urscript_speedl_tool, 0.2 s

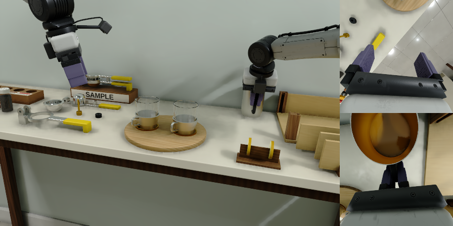R 286 256 868, 7 94 34, 98 0 -19, 10. L -220 156 681, 25 97 7, 28 0 -96, 94. Base. Camera 331, 1 34 94, 100 -4 0

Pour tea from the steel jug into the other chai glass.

speedl(in_tool([0.004, -0.003, -0.002, 0.00, 0.00, 0.00]), a=5) # right
rq_move(255) # right
speedl(in_tool([0.000, 0.000, 0.000, 0.00, 0.00, 0.00]), a=5) # left
rq_move(1) # left
set_base([0.000, 0.000, 0.00])
